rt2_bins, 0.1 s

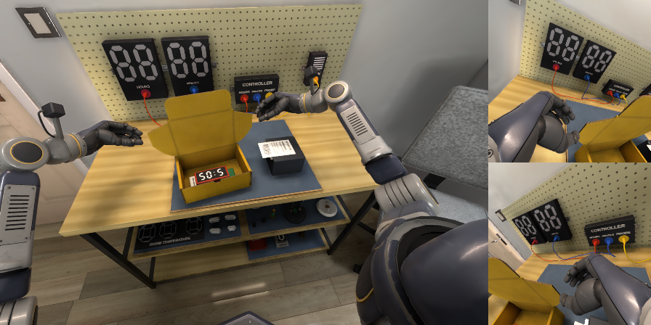R 638 -277 182, 8 85 -53, 100 -10 -1, 21, tips 15 29 125, 21 64 126, 4 64 126, -13 65 121, -28 67 109. L 644 108 184, 6 -85 -53, -100 -7 0, 20, tips 15 -30 124, 21 -64 125, 4 -64 125, -12 -65 122, -27 -67 109. Base. Head -20 46. Camera 110 -28 553, 66 -24 -72, -34 -94 0

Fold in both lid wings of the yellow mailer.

0 128 135 129 128 126 126 201 128 128 128 128 128 128 128 128 128 128 128 128 128 128 128 127 122 128 128 128 130 203 128 128 128 128 128 128 128 128 128 128 128 128 128 128 128 128 128 128 128 128
